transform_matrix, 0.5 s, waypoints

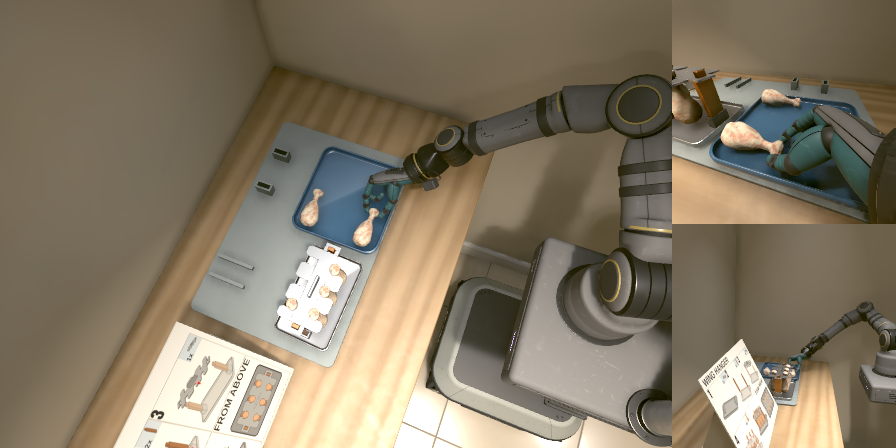R 516 -52 28, 6 70 -71, 100 -8 1, 9, tips 13 23 105, 13 54 106, 5 37 62. Base. Camera 381 303 964, 20 -30 -93, -93 -37 -8
matrix: 0.050 0.997 0.058 0.516 0.705 -0.076 0.705 -0.052 0.707 0.006 -0.707 0.028; gripper: 0.009; thumb: 0.013 0.023 0.105; index: 0.013 0.054 0.106; middle: 0.005 0.037 0.062
base: 0.000 0.000 0.000

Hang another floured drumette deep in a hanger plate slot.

matrix: 0.197 0.970 0.140 0.517 0.719 -0.240 0.652 -0.044 0.667 -0.028 -0.745 0.091; gripper: 0.000; thumb: 0.013 0.029 0.103; index: 0.014 0.047 0.104; middle: 0.005 0.037 0.057
